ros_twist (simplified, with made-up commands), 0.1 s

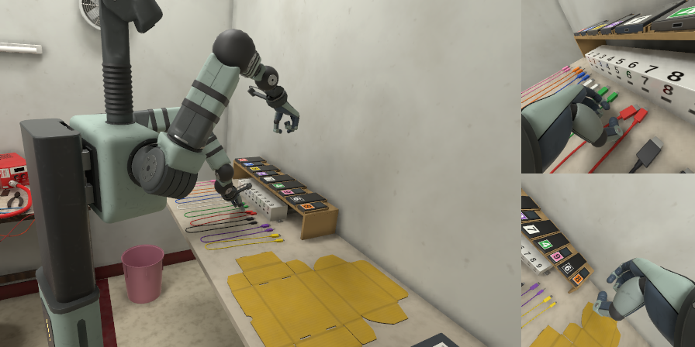R 536 -118 404, 1 4 -100, 98 -21 0, 11, tips 14 23 90, 14 56 91, 5 37 62, -9 34 55. L 593 128 21, 43 -25 -87, -50 -86 0, 9, tips 15 -24 91, 15 -55 91, 6 -37 63, -8 -33 55. Base. Camera -264 -859 647, 65 68 -33, 74 -67 8

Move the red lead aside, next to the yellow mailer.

right_twist: {linear: {x: -0.002, y: 0.003, z: 0.001}, angular: {x: 0.00, y: 0.00, z: 0.00}}
right_gripper: {position: 0.011}
right_thumb: {thumb_x: 0.000, thumb_y: 0.000, thumb_z: 0.000}
right_index: {index_x: 0.000, index_y: 0.000, index_z: 0.000}
right_middle: {middle_x: 0.000, middle_y: 0.000, middle_z: 0.000}
right_ring: {ring_x: 0.000, ring_y: 0.000, ring_z: 0.000}
left_twist: {linear: {x: 0.044, y: -0.032, z: -0.024}, angular: {x: 0.00, y: 0.01, z: 0.28}}
left_gripper: {position: 0.009}
left_thumb: {thumb_x: 0.000, thumb_y: 0.000, thumb_z: 0.000}
left_index: {index_x: 0.000, index_y: 0.000, index_z: 0.000}
left_middle: {middle_x: 0.000, middle_y: 0.000, middle_z: 0.000}
left_ring: {ring_x: 0.000, ring_y: 0.000, ring_z: 0.000}
cmd_vel: {linear: {x: 0.000, y: 0.000}, angular: {z: 0.00}}
